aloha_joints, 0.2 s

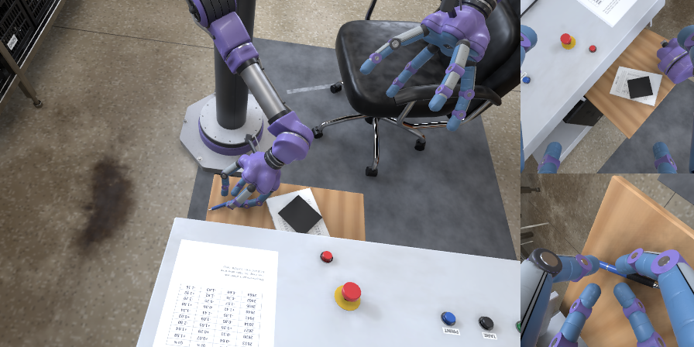R joints 30 -9 38 -16 -97 8, 589 -305 34, -6 -60 -80, 76 49 -43, 32, tips 0 -26 179, 26 1 179, 0 25 179, -26 1 179. L joints 39 -7 84 77 -119 103, 727 22 467, 28 -69 -67, -74 -60 30, 195, tips 0 110 179, 110 0 179, 0 -110 179, -110 0 179. Camera 976 -526 999, -38 30 -87, 49 87 8
[0.678, -0.117, 1.458, 1.351, -2.070, 1.794, 1.00, 0.000, 0.110, 0.179, 0.110, 0.000, 0.179, 0.000, -0.110, 0.179, -0.110, 0.000, 0.179, 0.522, -0.161, 0.659, -0.275, -1.692, 0.144, 0.16, 0.000, -0.026, 0.179, 0.026, 0.001, 0.179, 0.000, 0.025, 0.179, -0.026, 0.001, 0.179]

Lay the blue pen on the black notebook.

[0.679, -0.117, 1.458, 1.352, -2.070, 1.794, 1.00, 0.000, 0.110, 0.179, 0.110, 0.000, 0.179, 0.000, -0.110, 0.179, -0.110, 0.000, 0.179, 0.536, -0.159, 0.620, -0.286, -1.665, 0.152, 0.16, 0.000, -0.026, 0.179, 0.026, 0.000, 0.179, 0.000, 0.025, 0.179, -0.025, 0.000, 0.178]
